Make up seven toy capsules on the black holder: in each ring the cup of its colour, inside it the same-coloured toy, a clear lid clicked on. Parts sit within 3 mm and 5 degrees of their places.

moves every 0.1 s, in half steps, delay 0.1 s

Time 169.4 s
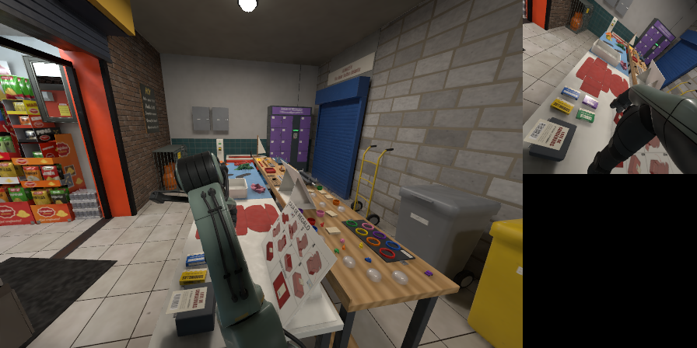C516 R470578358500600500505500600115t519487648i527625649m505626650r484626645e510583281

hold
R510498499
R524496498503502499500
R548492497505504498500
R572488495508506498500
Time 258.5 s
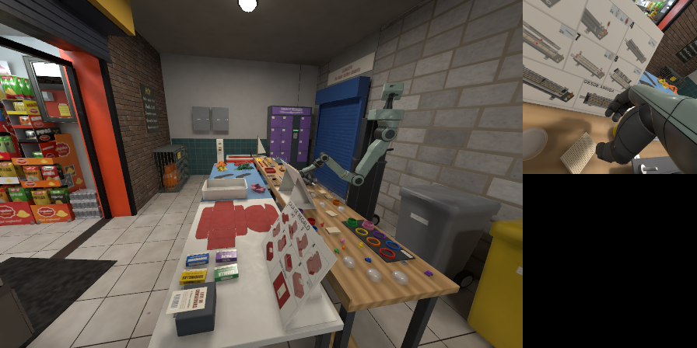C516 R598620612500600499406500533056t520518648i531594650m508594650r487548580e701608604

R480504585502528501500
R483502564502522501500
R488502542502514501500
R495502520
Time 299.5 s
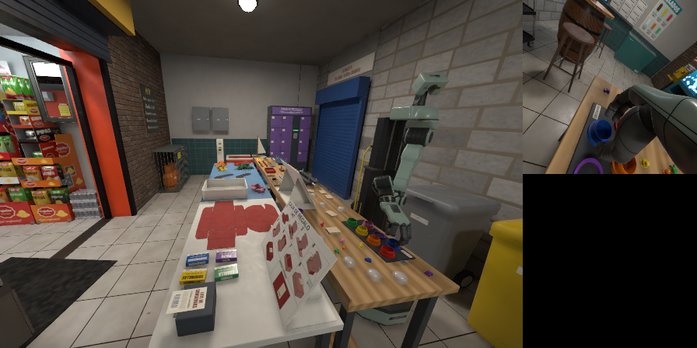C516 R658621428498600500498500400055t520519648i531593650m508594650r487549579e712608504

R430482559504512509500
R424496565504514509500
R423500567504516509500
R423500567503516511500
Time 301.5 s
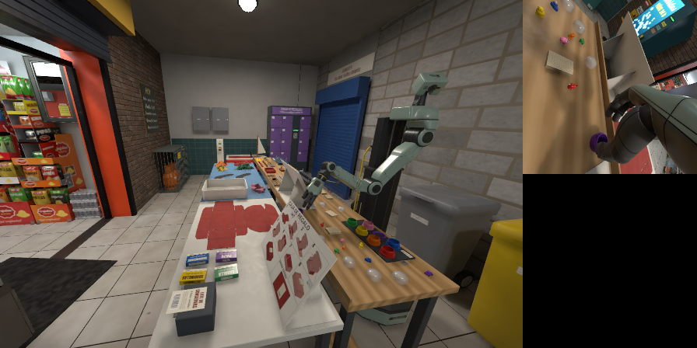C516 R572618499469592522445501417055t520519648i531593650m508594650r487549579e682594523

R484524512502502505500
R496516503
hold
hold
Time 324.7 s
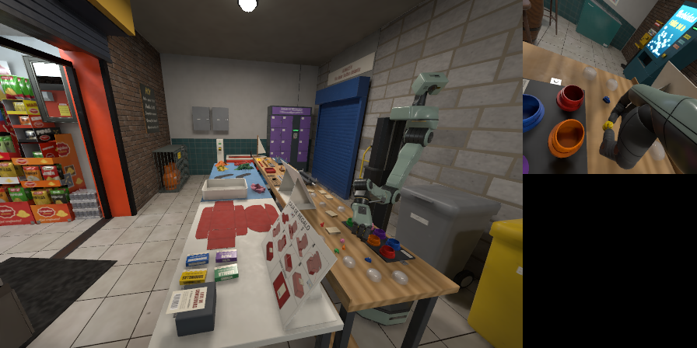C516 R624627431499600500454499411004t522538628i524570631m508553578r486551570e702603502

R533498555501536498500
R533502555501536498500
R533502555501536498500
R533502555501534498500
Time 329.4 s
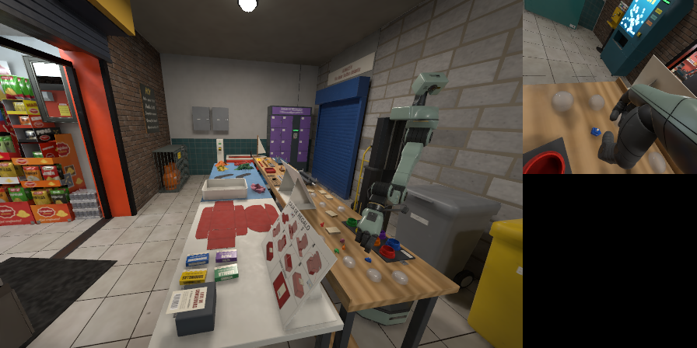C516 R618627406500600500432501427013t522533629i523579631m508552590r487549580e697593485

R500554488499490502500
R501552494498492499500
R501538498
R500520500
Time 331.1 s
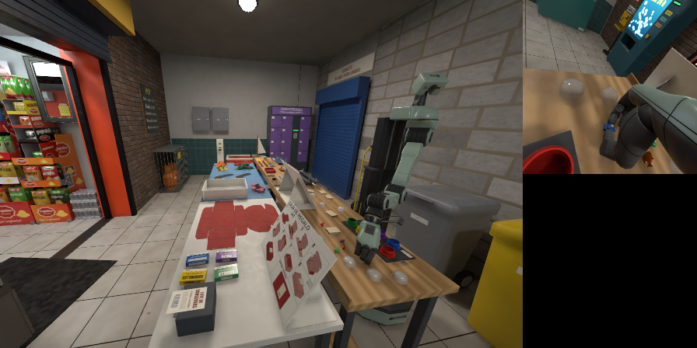C516 R618639404500600500436500423003t522538629i524568631m508552589r487549579e697594486

Rt501505499i501496499m500500496r500500496
Rm500500496r500500497
Rm500500496r500500497
Rm500500496r500500497
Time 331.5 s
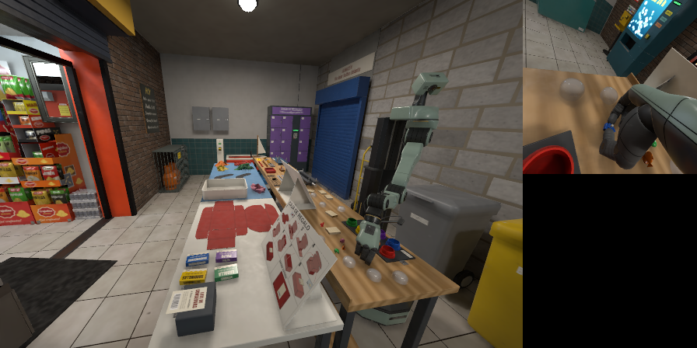C516 R618639404500600500436500423002t523538629i525568631m508552584r487549574e697594486

R500500500t500504498i500496498m500500496r500501497
R502488501
R503470502m500501498r500501498
R517452510
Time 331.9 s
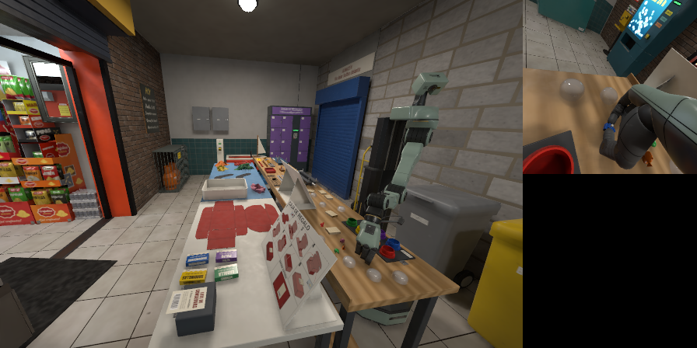C516 R618637404500600500436500423002t522538629i524567631m508552579r487550571e697594486

R539444520
R565458532
R585480541m500501499r500501499
R593496543
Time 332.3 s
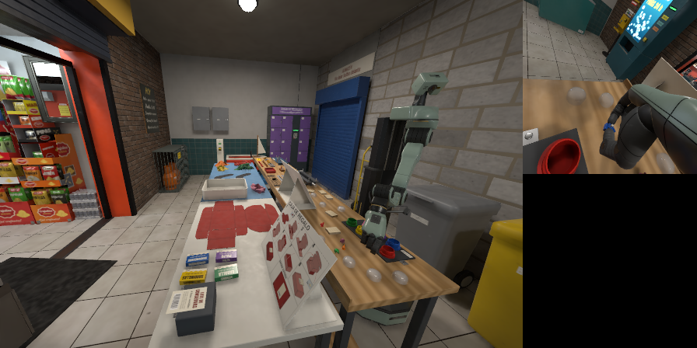C516 R628627409500600499436499424003t522538629i524567631m508553579r487550570e706601492

R594500546
R594502546
R592502545
R577504539
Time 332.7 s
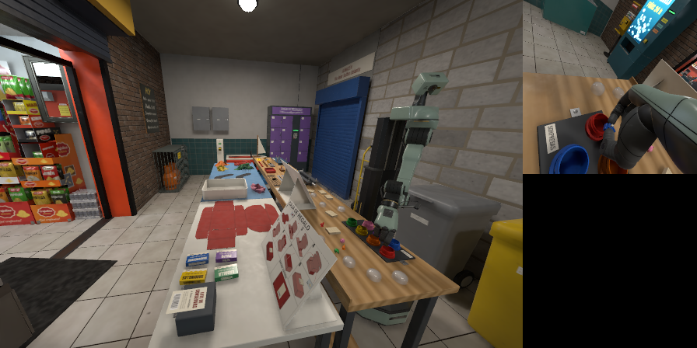C516 R648627420499600499436499423003t522538629i524567631m508554578r487551569e720610502

R561506530
R538514519
R518520508
R508516502
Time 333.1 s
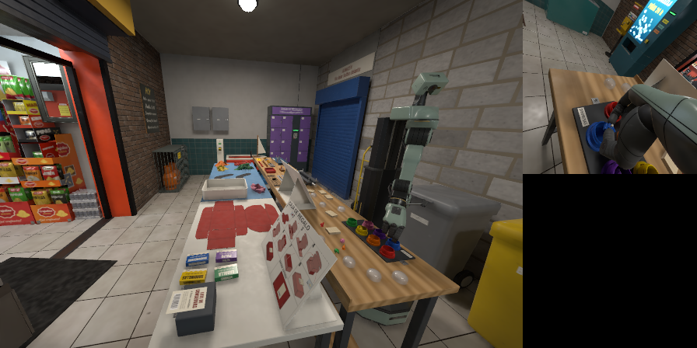C516 R659629426500600499436499423003t522538629i524567631m508554578r487551569e727613508

hold
hold
hold
Rt500502499i500497498
Rt500501500i500499500
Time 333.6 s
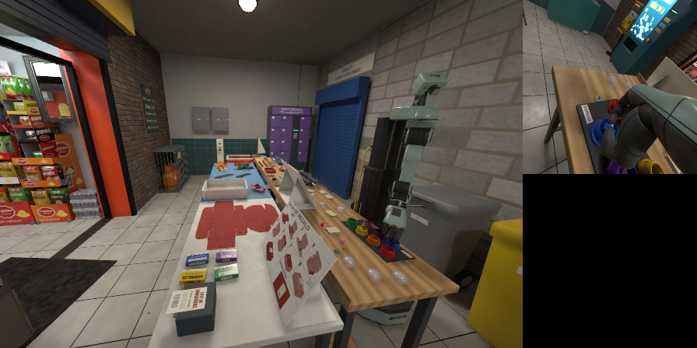C516 R660630426500600500436500423003t522538629i524567631m508554578r487551569e727613508

Rt500499500i500501500
R500500500
Rt500498500i500502500
hold
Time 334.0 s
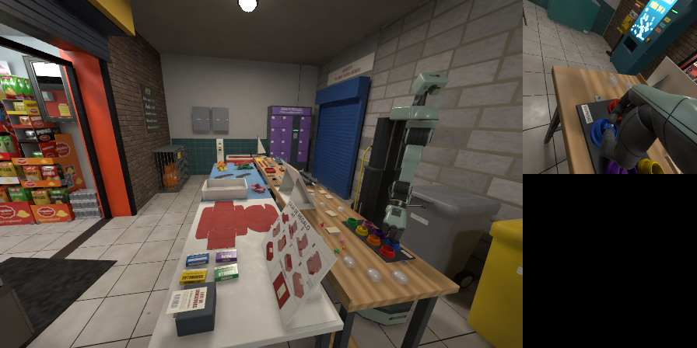C516 R660630426500600500436500423005t522537629i524568631m508554578r487551569e727613508

Rt500496500i499507500m500499504r500499504
Rt500496500i499508499m500500507r500499506
Rt500498500m500500507r500498508
Rm500500507r500499506
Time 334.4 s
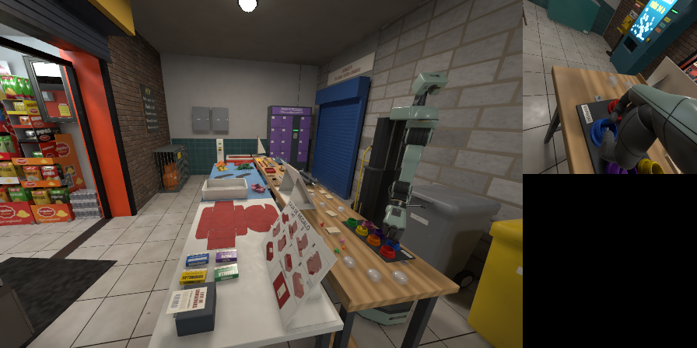C516 R660630426500600500436500423012t522533629i524576631m508553583r487550574e727613508

Rt500502500m500499505r500499504
Rm500499504r500500502
Rr500500502
hold
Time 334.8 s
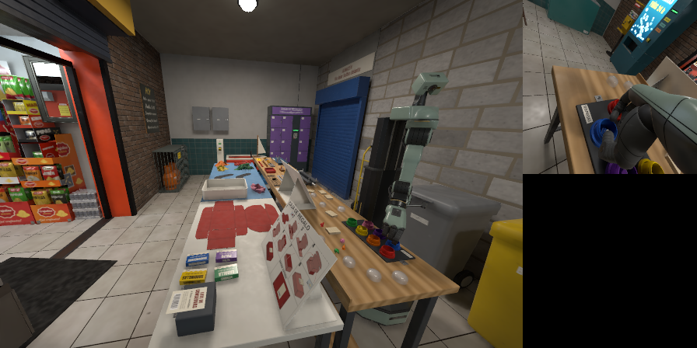C516 R660630426500600500436500423011t522535629i523577631m508552589r487549580e727613508

hold
R497482501500502500500t500499500i500502500
R491466500500506500500
R473468499500516500500
R459482500502526501500
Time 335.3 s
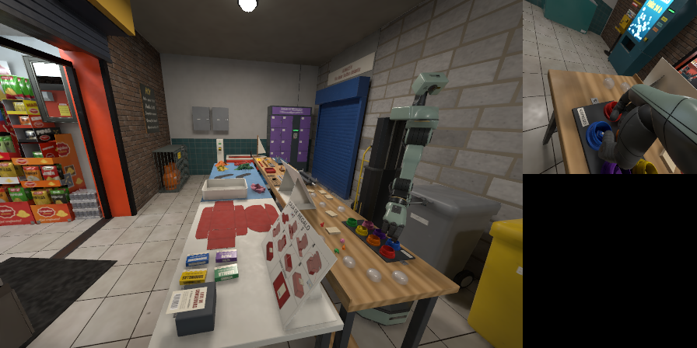C516 R657625426501600500431500427012t522534629i523579631m508552589r487549580e724612506

R448490498502534501500
R445498499500536500500
R443500500499536502500
R443500500501538503500
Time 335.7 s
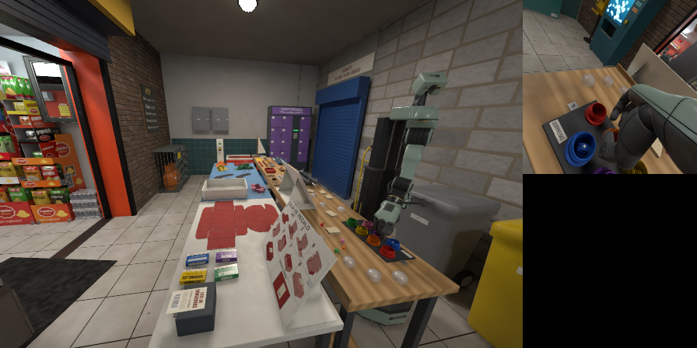C516 R645624425501600500415500448012t522534629i523579631m508552589r487549580e719609500

R444498498502538501500
R444498498500536500500
R443500500499536502500
R444500501501538503500
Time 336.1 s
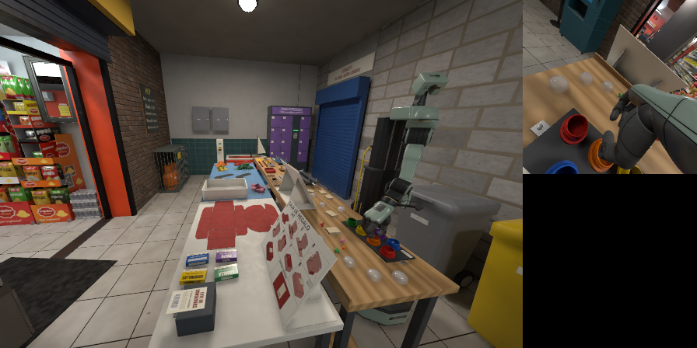C516 R633624425501600499403501474012t522534629i523579631m508552589r487549580e713605494

R444500501501538503500
R444500498501536503500
R444500498502536501500
R443500500500538500500
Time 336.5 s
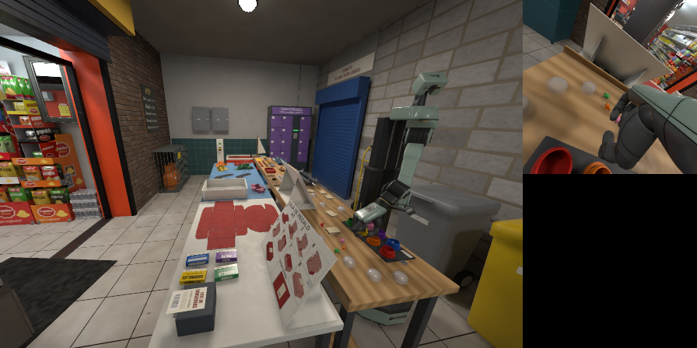C516 R620624425501600500400501503012t522534629i523579631m508552589r487549580e705598486

R443498500499538502500
R444498501501536503500
R447500500502534501500
R453500499500530500500
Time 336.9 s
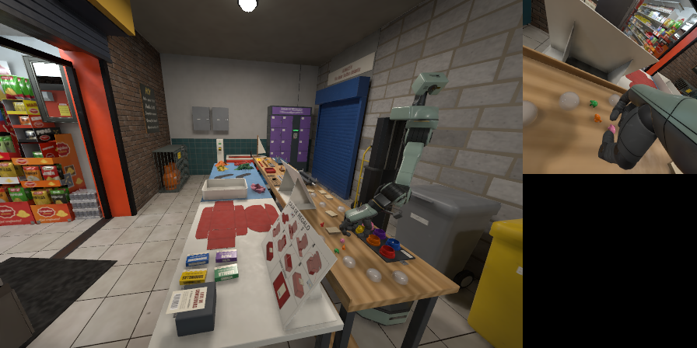C516 R608624424501600500405501531012t522534629i523579631m508552589r487549580e696588478

R466498499499522502500
R479498500501514503500
R491498500501508503500
hold
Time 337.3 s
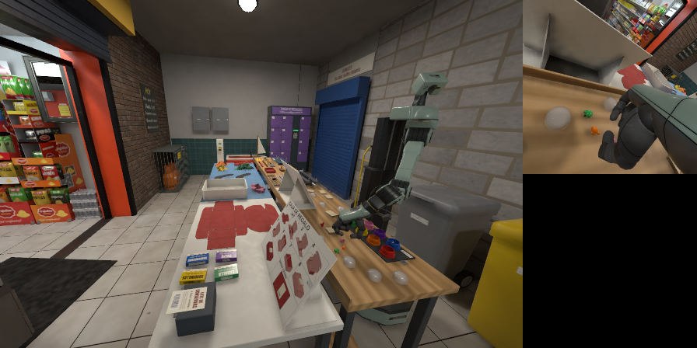C516 R602624424500600500409500542012t522534629i523579631m508552589r487549580e692583475

hold
hold
R498510499500502500500
R495524497500506500500
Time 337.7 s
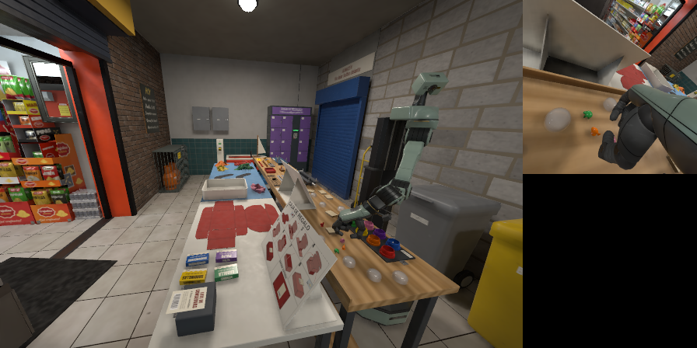C516 R602625424500600500410500543012t522534629i523579631m508552589r487549580e692583475

R491538495500508500500
R490546494500510500500
R491546495500508500500
R497538498500506500500
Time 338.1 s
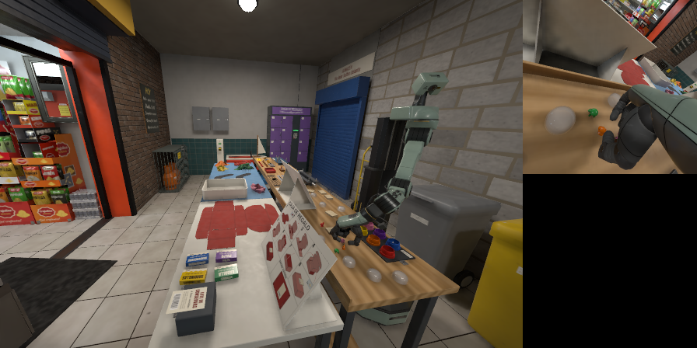C516 R600634423500600500413500549012t522534629i523579631m508552589r487549580e690579472

R500530500
R500522500
hold
hold
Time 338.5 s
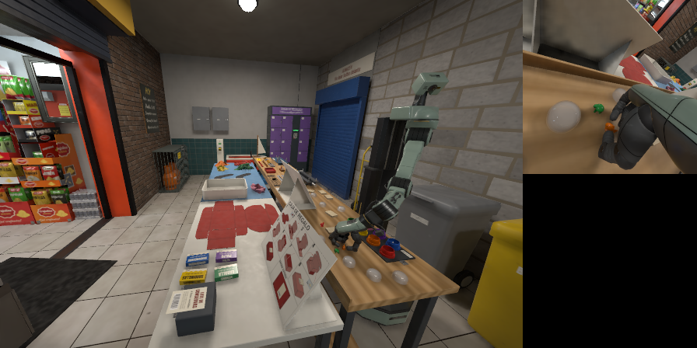C516 R600639423500600500414500550012t522534629i523579631m508552589r487549580e689578472

R500500500
Rt500502500i500498500
Rt500505500i500495500
hold
Ri500495500
